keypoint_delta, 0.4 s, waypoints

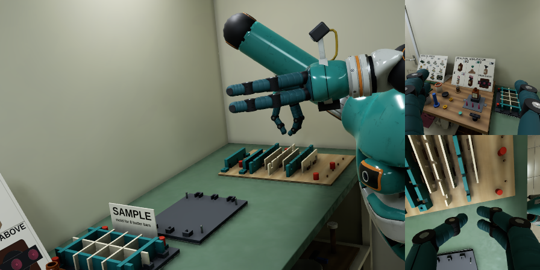R 231 424 1563, 0 100 -1, 76 -1 -64, 13, tips 0 -16 145, 12 14 146, -12 14 146. L 50 134 734, -98 7 21, 22 8 97, 126, tips 0 75 145, 12 -74 147, -12 -74 147. Base. Camera 1394, -3 25 97, 99 11 0

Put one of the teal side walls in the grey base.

R570581619492500499505501502t500499500i500500500m500501500 L501499500499501500500501500 B500500500
